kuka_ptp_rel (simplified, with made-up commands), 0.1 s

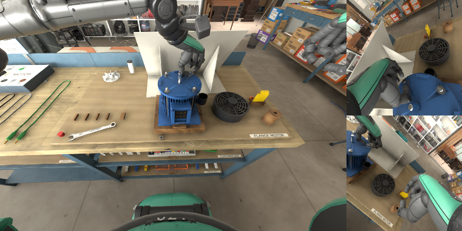R joints 150 96 -101 128 96 -90 25, 377 -331 277, 0 1 -100, 98 17 0, 11, tips 17 29 106, 17 66 108, 6 43 74, -10 41 66, -21 39 60. L joints 113 24 -92 94 90 -58 22, 515 -77 180, 1 0 -100, -63 78 0, 14, tips 17 -26 106, 17 -67 107, 6 -44 74, -10 -40 66, -22 -39 59. Torso joints 226. Base. Head -2 43. Camera 144 -2 410, 63 -2 -78, -3 -100 1

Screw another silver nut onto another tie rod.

R: PTP_REL {A1 0.03, A2 0.06, A3 0.05, A4 0.07, A5 0.02, A6 -0.05, A7 0.02}
R: GRIP(10.8)
L: PTP_REL {A1 2.25, A2 -2.36, A3 -1.61, A4 0.77, A5 -4.00, A6 -4.75, A7 14.58}
L: GRIP(13.4)
